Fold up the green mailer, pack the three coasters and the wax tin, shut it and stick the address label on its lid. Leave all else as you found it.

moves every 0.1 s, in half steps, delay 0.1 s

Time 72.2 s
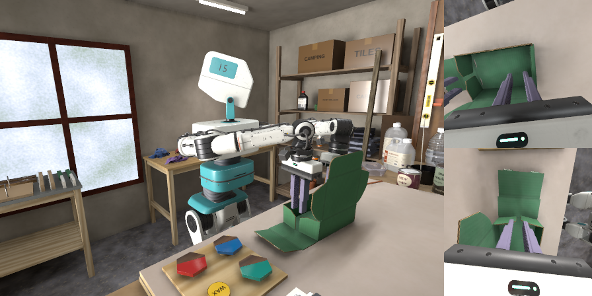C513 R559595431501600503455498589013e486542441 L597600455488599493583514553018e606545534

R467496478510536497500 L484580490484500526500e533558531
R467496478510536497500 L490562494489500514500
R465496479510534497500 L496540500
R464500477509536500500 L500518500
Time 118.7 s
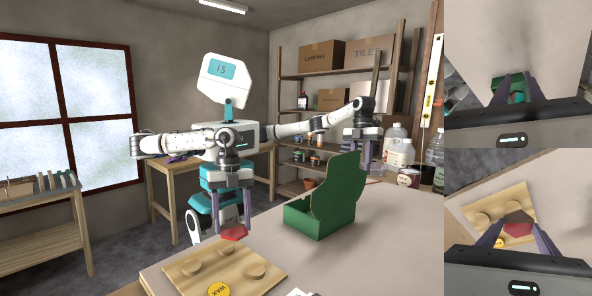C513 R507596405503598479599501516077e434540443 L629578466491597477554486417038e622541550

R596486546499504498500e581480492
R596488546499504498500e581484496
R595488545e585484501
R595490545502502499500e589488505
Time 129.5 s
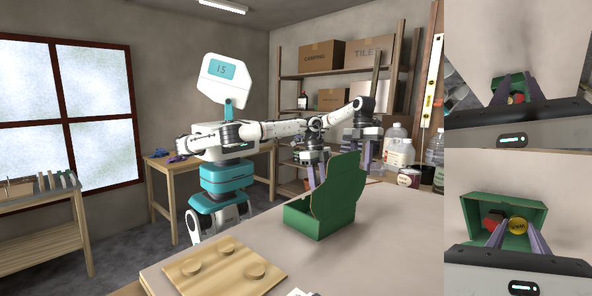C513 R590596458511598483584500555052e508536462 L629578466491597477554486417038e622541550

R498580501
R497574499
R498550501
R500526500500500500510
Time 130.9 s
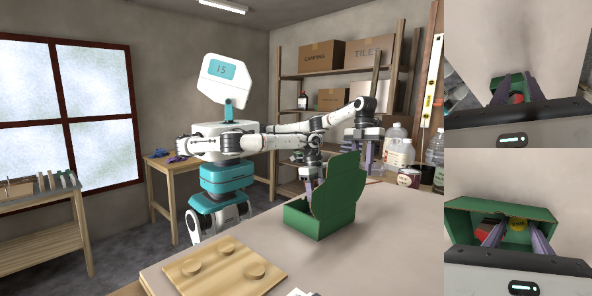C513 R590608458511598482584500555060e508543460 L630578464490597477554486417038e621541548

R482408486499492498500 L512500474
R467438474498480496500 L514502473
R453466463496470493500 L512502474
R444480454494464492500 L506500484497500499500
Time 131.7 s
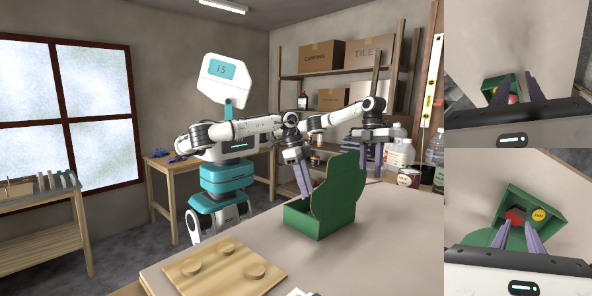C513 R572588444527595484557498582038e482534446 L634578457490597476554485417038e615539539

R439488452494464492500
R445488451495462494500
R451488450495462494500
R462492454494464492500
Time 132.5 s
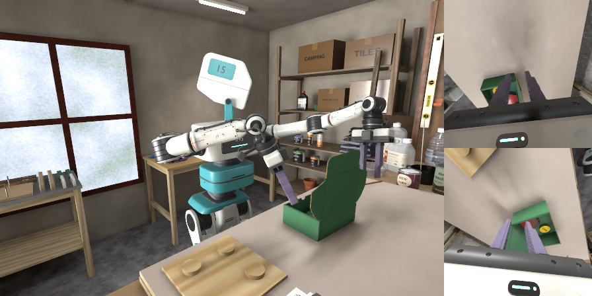C513 R553583423545589497503501600038e452543440 L634578457490597476554485417038e615539539

R483490455494464492500
R485490456494462492500
R491494458494462492500
R501494462491464491500
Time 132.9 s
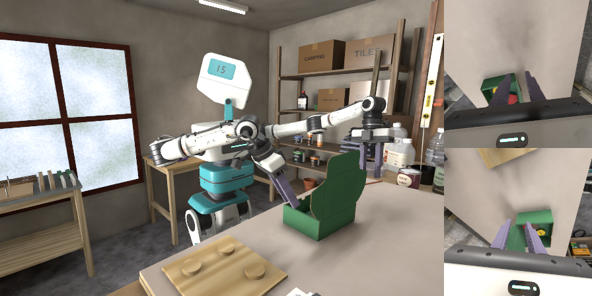C513 R550581413550586507476506597038e451545439 L634578457491597476554485417038e615539539

R512496465491464491500
R524498471494462492500
R530500474494466492500
R522502485496480495500
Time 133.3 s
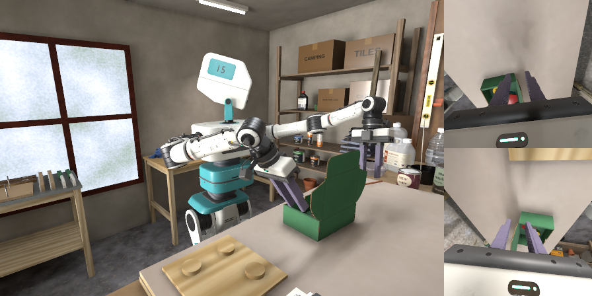C513 R553580406552583518450512586038e460547439 L634578457491597476554485417038e615539539

R506500495497494499500
hold
hold
hold
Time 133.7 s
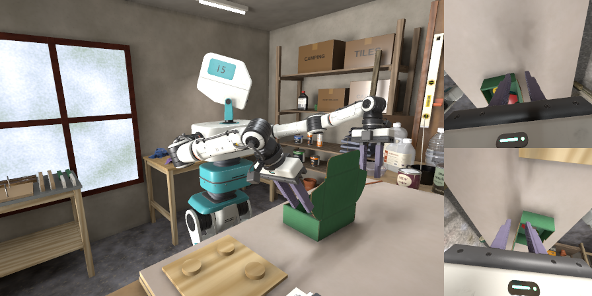C513 R555580405552583520446514583038e466546440 L634578457491597476554485417038e615539539

hold
R519502511 L482500486
R538502524 L463500474
R545500529 L456500468503500501500
R541500529500500500462e520492504 L461500475503500501462
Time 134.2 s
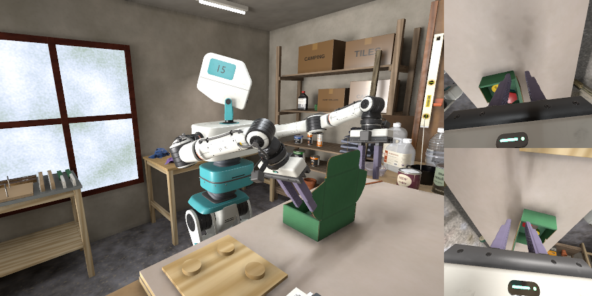C513 R559581408552583519446515583038e468547440 L630578454490597476554485417038e614539537

R519500529 L469500495
R495500527 L477500518
R490500516 L489500519
R495502507502504499500 L495500509499498503500
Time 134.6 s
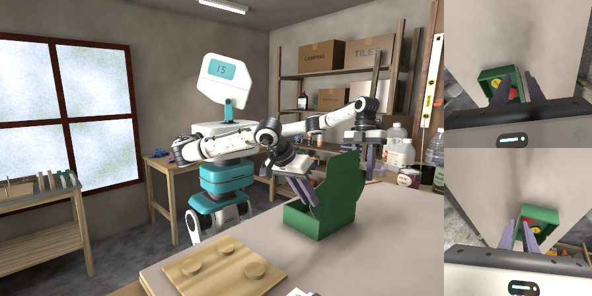C513 R563581414552583519446515583010e467546440 L623578453491597477554486417032e613539537

R496502506504516498500 L495502504499486503500
R495502512503530496500 L493502508497470504500e521502525
R494502514504536494500 L489504510496464506500e524502531
R494502516505538496500 L489502510496462506500
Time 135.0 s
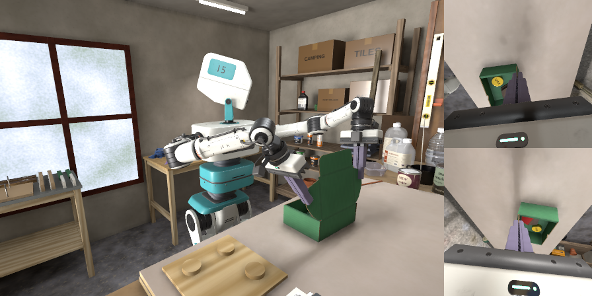C513 R562581416555582513457514589002e460547439 L622579455492597475563486424002e617540541

R496502515505538496500 L488502508498462505500
R497502517505538496500 L488502508498462505500
R499502516505536496500 L488502508498462505500
R500502518505536496500 L487502506498462505500
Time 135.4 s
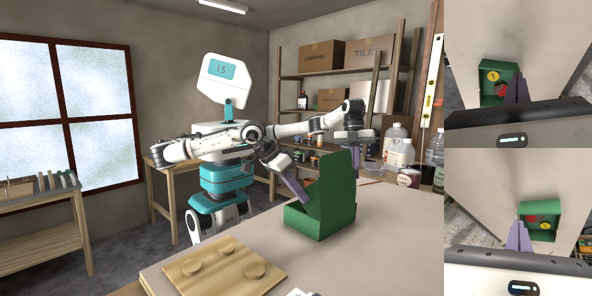C513 R561581419560580498485513598002e450547439 L619579457496596471583487445002e621541547

R502502517505538496500 L487502504498462505500
R502500517505538496500 L487502504498462505500
R503500516505536496500e504480503 L487502504498462505500
R505500515505536496500 L487502504498462505500
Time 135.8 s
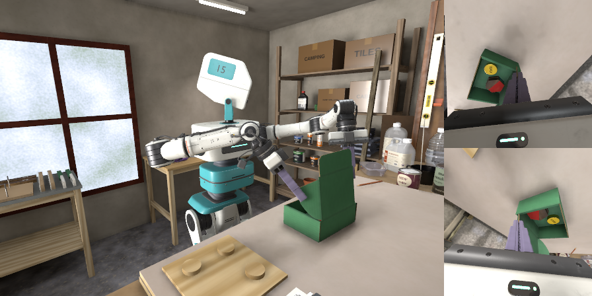C513 R561582423560578483514511598002e447546439 L617579458502595468595489472002e622542549

R505500515505538496500 L486502503498462505500
R506502517505538496500 L487502500498462505500e497492499
R507502514504538494500 L487502500498462505500e496492497
R509500513502536495500 L487502500496462506500e496490497
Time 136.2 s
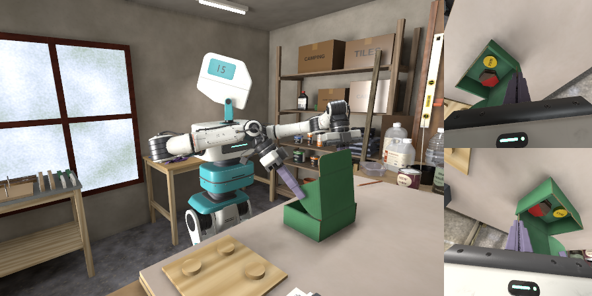C513 R562582426556577468542508591002e450542440 L613580458507594468600492500002e622541550

R511500513505536496500 L486502498498462505500e494494492
R511500513505538496500 L486502498498462505500e491494487
R511500513505538496500 L487502495498462505500
R512500512502538495500 L488502495495462504500
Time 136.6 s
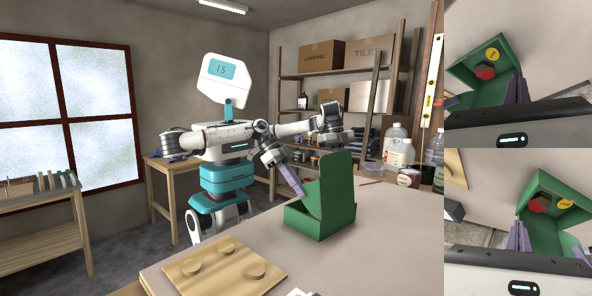C513 R564582429547576455566504575002e460538440 L610580458513594469596496529002e621539548

R513500509502538495500 L488502495497462504500
R512502510502534495500 L488502495495464503500
R503508510490520489500 L490508503487478495500
R493516512480508486500e502502499 L491514513478492486500
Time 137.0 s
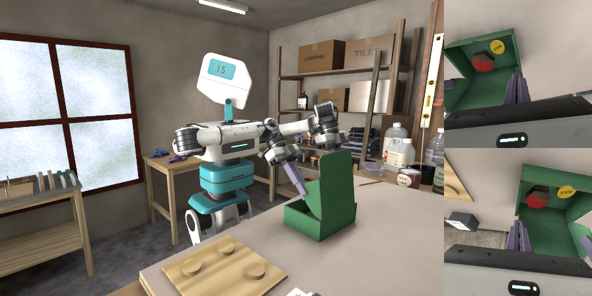C513 R567582431536575444584500554002e472536443 L608580457519594471584500554002e619538545

R489520514474502484500 L489518519474498484500
R489520514472502485500 L491520518474500484500
R490524512472502485500 L492524515474500484500
R492522511472500485500 L494524516472500485500
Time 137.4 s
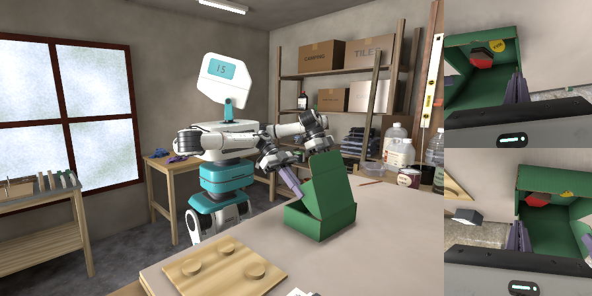C513 R565586434543558431586499552002e472538442 L605583459531583454582501557002e624541553

R494522510472502485500 L494524514472500485500
R495522507474502484500e531528505 L494524514474498484500
R495524504474502484500e534528506 L495526512474498484500e511524517
R495522504475502485500e534530506 L495524509475500485500e505524511
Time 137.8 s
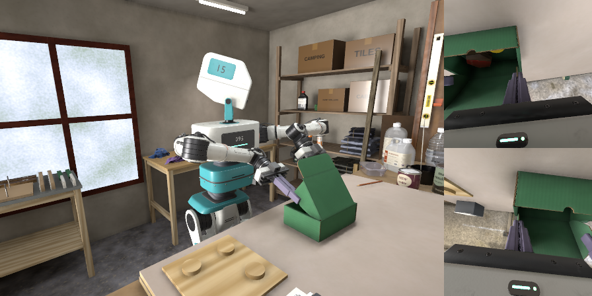C513 R564591437550536421585498552002e477545442 L604588462541567438582501557002e627547559

R497514504485502492500 L496516506485500492500
hold
hold
L500502500501500502514
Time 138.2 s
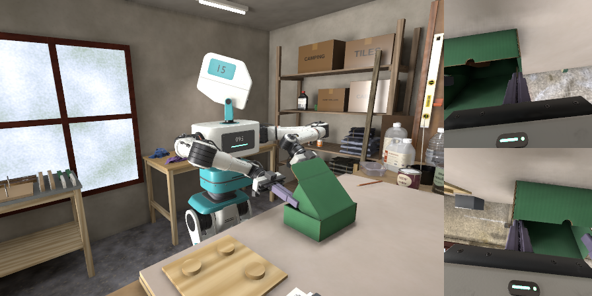C513 R563594438552522417585498553002e481549443 L603591464546555431583502556002e628550560

hold
hold
hold
hold
hold
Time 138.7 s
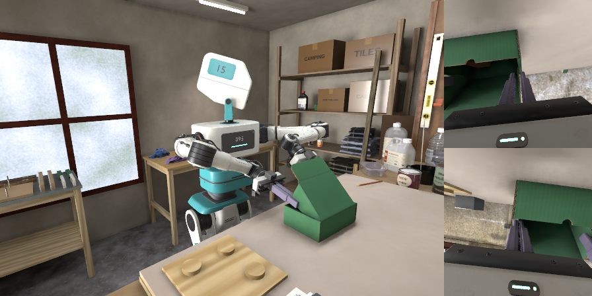C513 R563594437551523417585498552002e481549443 L603592464546556431583502556016e628550560

R500500500499500498500 L497494504501500502500
L489472523513500509500
L484452539525502515500
L496452538527510509500
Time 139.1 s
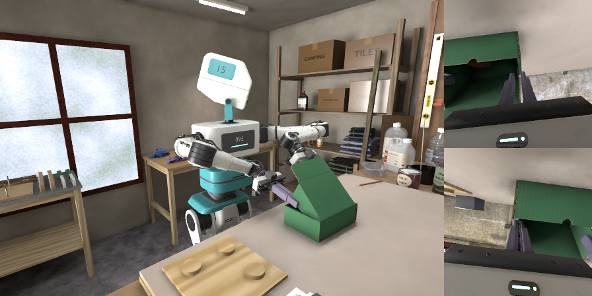C513 R563594437551523417585498552002e481549443 L602589466544560433582502556016e628548561

L516464528525520501540
L531472518521528497500
L536474509520530495500
L529470499519532493500
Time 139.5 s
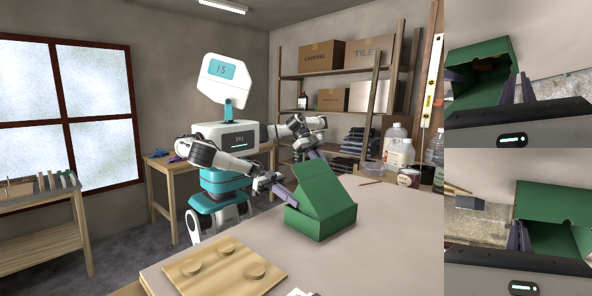C513 R563594437551523417585498552002e481549443 L604581472534573440589495545016e629542569

L515466490518532491500
L508464485518532491500
L506462484518532491500
L505460482518532491500e489474478
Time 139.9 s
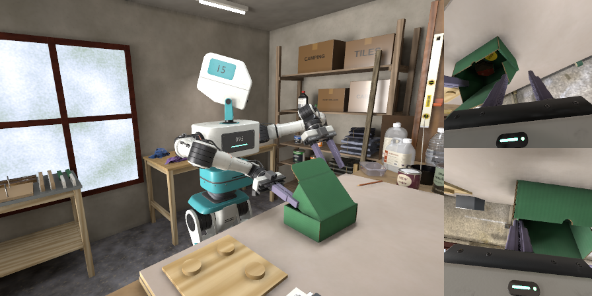C513 R563594437551523417585498552002e481549443 L608573471524580444597486521056e629539571

L505460482518532491500e485468474
L505458482518532491500e483474466
L504460480516532492500e482476464
L497466479516532492500
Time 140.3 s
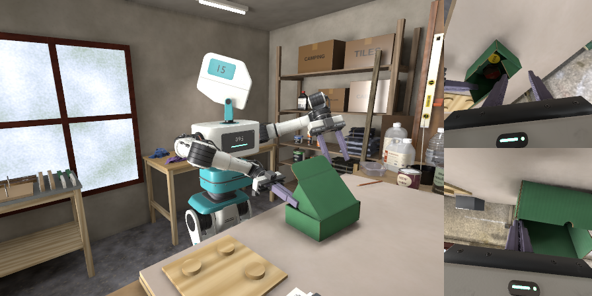C513 R563594437551523417585497552002e481549443 L610565467516586452597478494056e626534565

L488476479518532491500
L470488475518532491500
L456498470518532491500
L448504467517532489500
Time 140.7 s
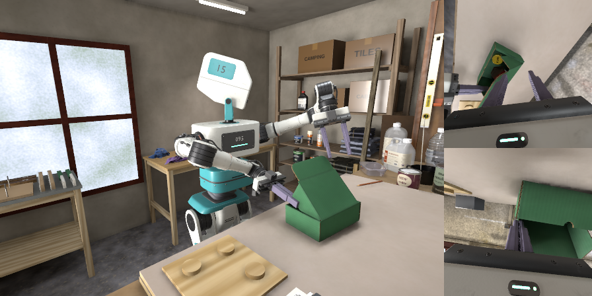C513 R563594438551523417585498552002e481549443 L606559462510591460591476467056e621529554

L446506466518532491500
L447506468518532491500
L447506468516532492500
L447506468516532492500
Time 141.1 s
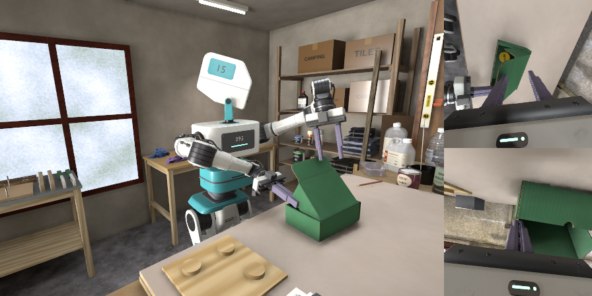C513 R563594438551523417585498552002e481549443 L595560455507596472579477443056e611526540

L447506468518530491500
L447506468518530491500
L449506469516530492500
L465510488508518494500
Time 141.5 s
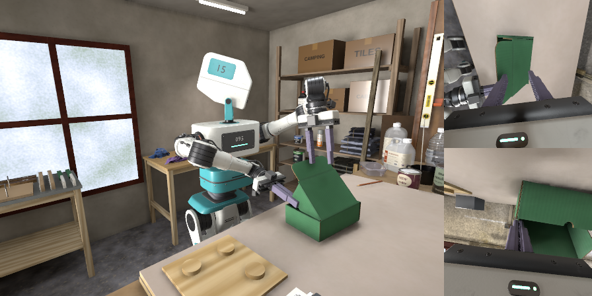C513 R563594438551523417585498552002e481549443 L583562448507598484561483423056e595524527

L481516507501506497500e506500504
L492522520e529504515
L490526520e529508515
L489534519
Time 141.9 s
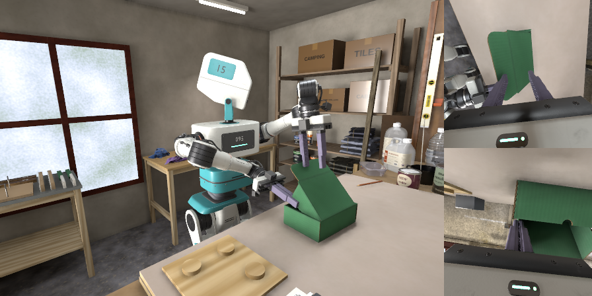C513 R563594438551522417585498552002e481549443 L578565448509599486554484417055e593525525

L488542517
L494546510
L499548503
L504544494494500496500
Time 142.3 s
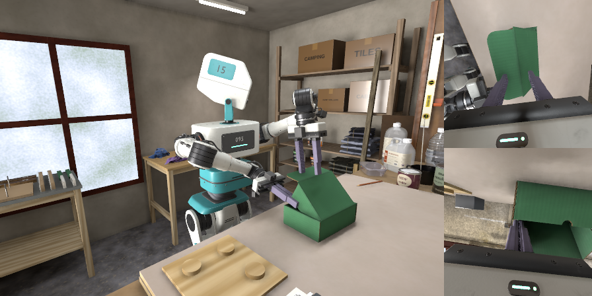C513 R563595438552521417585498553002e481549443 L576572451509599486554483418055e598528527

L506536490487500491500
L510532484
L514528482496500497500
L505510496
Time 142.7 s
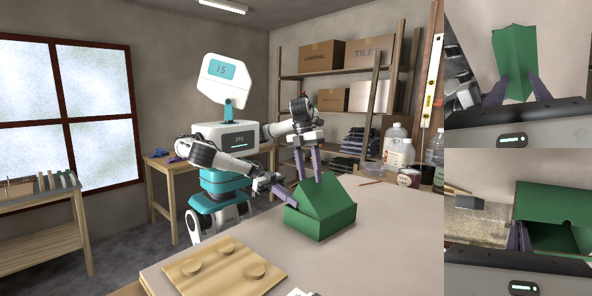C513 R563594438552522417585498552002e481549443 L577579449513597480553476419056e601531528

R500498500500500500513 L493490512
L493486512
hold
hold
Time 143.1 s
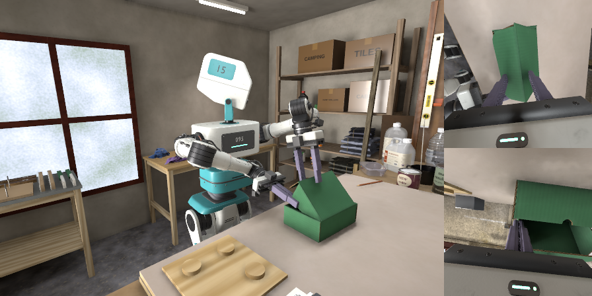C513 R563594437552523417585498552002e481549443 L576578450513597479553476419056e602531528

R496502506500502500500
R476504538506506504500
R455506562512510507485e527508509
R443502528519512511500
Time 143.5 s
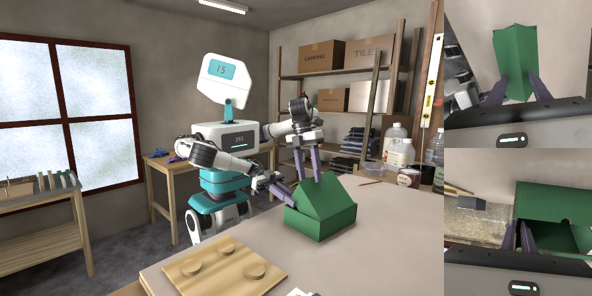C513 R561594441550524417586498551015e482550443 L576578450513597480553476419056e602531528

R443500479524512513500
R468502453529500510500
R503504452530488503500
R523504451530484498500e405490488
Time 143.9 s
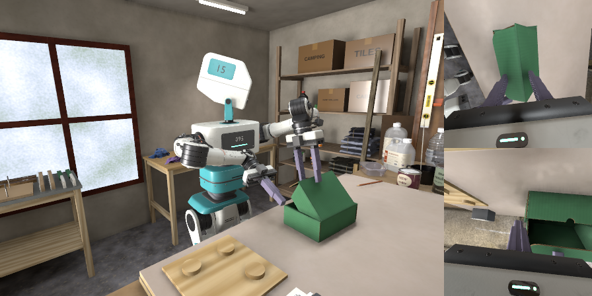C513 R551595440543543420589497546000e472548440 L576578450513597480553476419056e602531528

R529504450530482498500e418492496
R529504450530482498500e428496499
R529504450531482496500e441500502
R532504451531482496500
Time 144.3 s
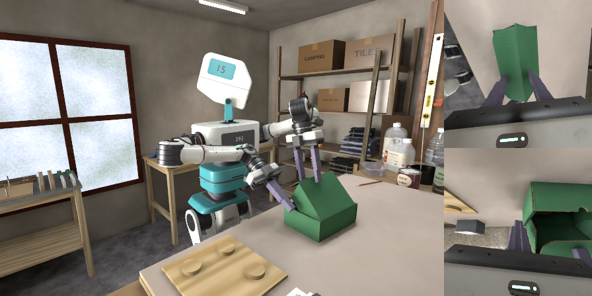C513 R556596430552559438583485554000e454547439 L576578450513597480553476419056e602531528

R530504452530482498500
R529504450530482498500
R529504450531482496500
R529506450531482496500
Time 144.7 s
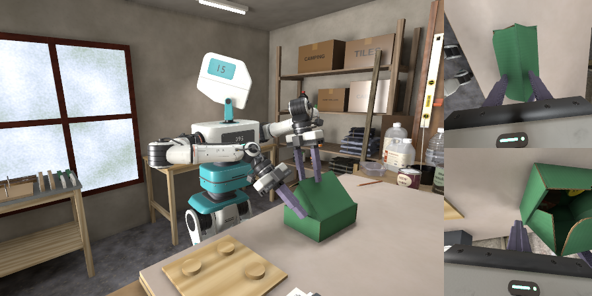C513 R563597419559570461575470559000e448547439 L576578450513597480553476419056e602531528

R531506454530482498500
R542506468529480495500
R554510487525480492500
R567516514522480489500
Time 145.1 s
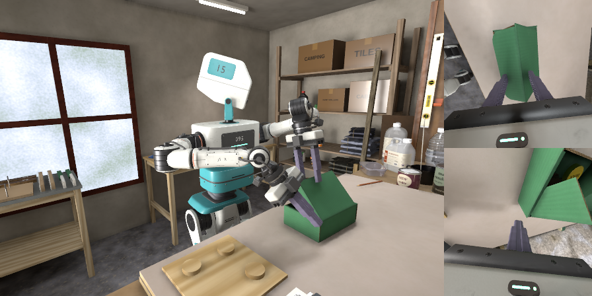C513 R570597409565575487565454560000e454551438 L576578450513597480553476419056e602531528

R580518536520478486500
R587520546517478485500
R580520545515480486500e570532515
R542512540509488491500
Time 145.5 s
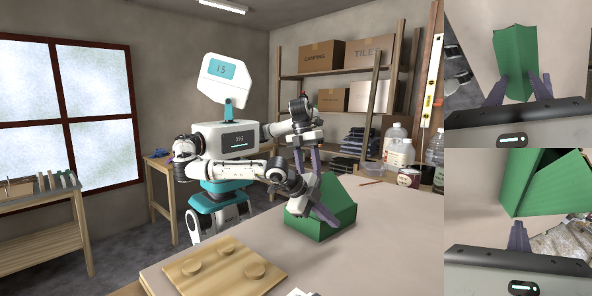C513 R587601416572569510551439561000e470560440 L576578450513597480553476419056e602531528

R503504530503496496500
R490498516
hold
hold
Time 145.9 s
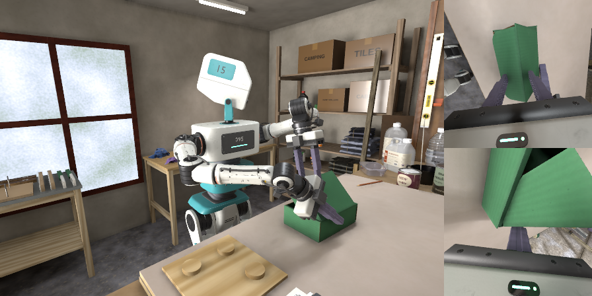C513 R591602423574566517545435561000e472562440 L576578450513597480553476419056e602531528

hold
L507512492503500501500
L515522486509502505500
L514534484516502510500
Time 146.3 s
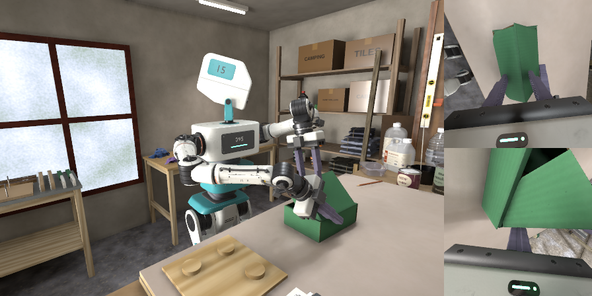C513 R591602423574566517545435561000e472562440 L577579449512597481553478418056e601532528

L510538488520500513500
L505536493509500505500e490510489
L502534499493500495500e520508510
L499532503481500489500e539508525
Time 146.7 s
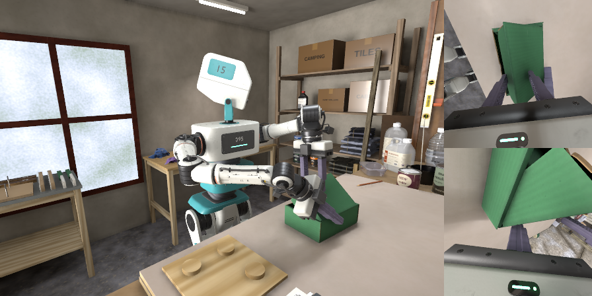C513 R591602423574566517545435561000e472562440 L579586448507599490553488416056e598535524

L498530505478500486500
L498526505478500486500
L498522505479500488500
L497520508479500488500
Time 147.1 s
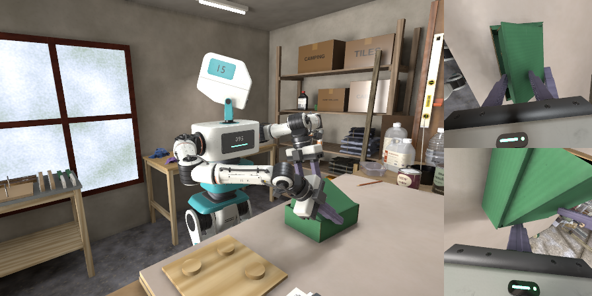C513 R591602423574566517545435561000e472562440 L578591449517595474551469420056e605536529

L495516509481500489500
L496510506489500492500
hold
hold
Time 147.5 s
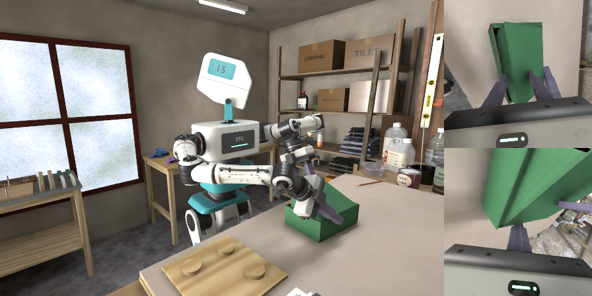C513 R591602423574566517545435561000e472562440 L577593451524590463548456424056e609536533

hold
L499506507513500509516
L498508514526502516500
L496510515531502518500
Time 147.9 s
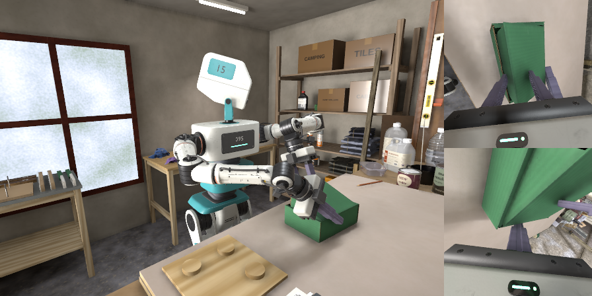C513 R591602423574566517545435561000e472562440 L577594451520593469550463421057e609537533

R497496495500500500540 L496510511532502520500
R477472471500502500540 L496510506532500520500
R458448447502506499540 L495514504528500517500
R450452444506518499540 L495518504522500514500
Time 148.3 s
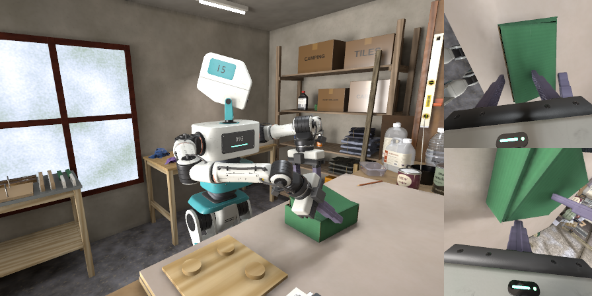C513 R588598419574566516545435560000e471561440 L576595454506599491552489416072e605539528

R455472453510528497540 L496518502515500508500
R454482456511534499529 L498522501e492506493
R451482455513536498500 L498524501503502501500e500504500
R453482454513536498500 L498516501501502502500
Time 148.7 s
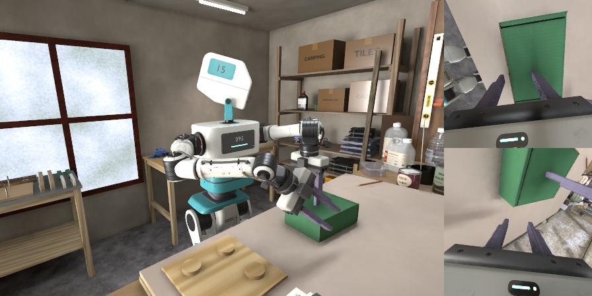C513 R578592408577564504556430545050e461558438 L576599454501600500553499415072e601541524

R453486454513536498500 L503504501501500502463
R452484452511536499500e453480503 L518476505
R451486455511536499500e460474504 L542444508
R454484456512536497500 L570442515500500500500
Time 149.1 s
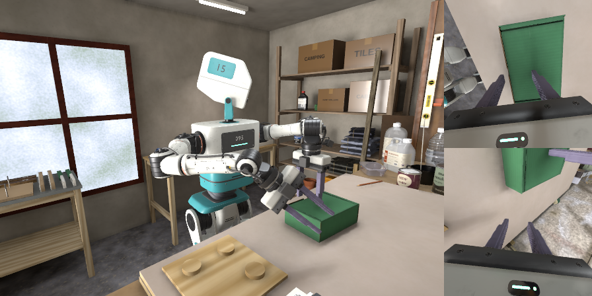C513 R567588397576564488564427521050e450554438 L578595455500600500553499415072e602540525

R451486455512536497500 L593460521499500498500
R449486451510536497500 L604468521496500497500
R444490449506536495500 L604472521
R441494447501536493500 L602472521e524486535
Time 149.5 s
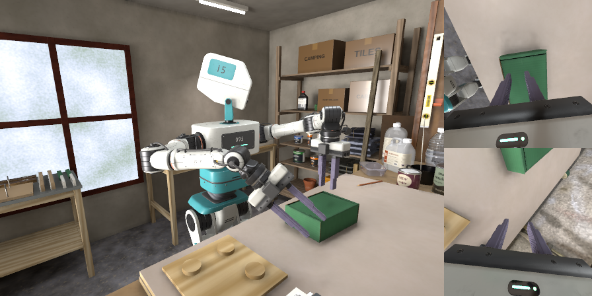C513 R556585387573563473565424497050e442551440 L598587459501600498553498415035e608537532

R434500443498538492500 L594474519499500498500
R434500443497538490500e459498511 L559484511
R433502441497536488500e463500511 L520496504499500498500
R433502441498536487500e469504510
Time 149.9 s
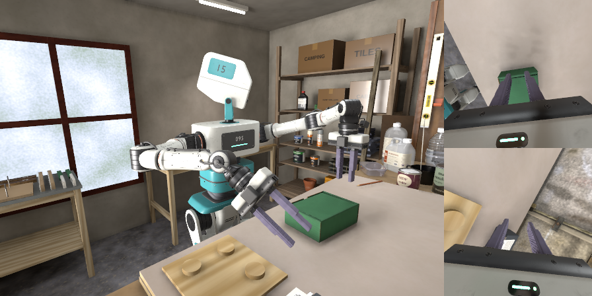C513 R543584375566558452556420481050e432550442 L614582463501600497552497415035e612535537

R433502441499536489500e474504511
R434498443497538490500
R437502444497538490500
R456518446500538491500 L500500500
